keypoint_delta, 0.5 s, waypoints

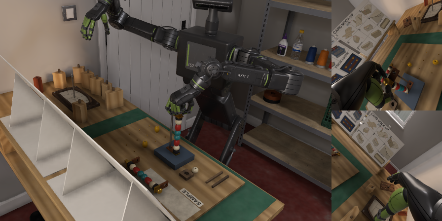R -290 415 1391, 0 100 0, -61 0 -79, 96, tips 15 -12 123, 21 106 124, 4 106 125, -13 107 122, -28 104 102. L 78 598 1001, 1 100 -1, 98 -1 19, 9, tips 19 -30 107, 18 -62 108, 6 -45 63, -10 -42 56, -22 -42 51. Base. Camera 817, 2 50 87, 100 -5 0

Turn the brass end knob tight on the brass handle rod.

R500500500 L499501501488500484509500515t500492496i502510495m500501500r500500500l500500500 B500500500
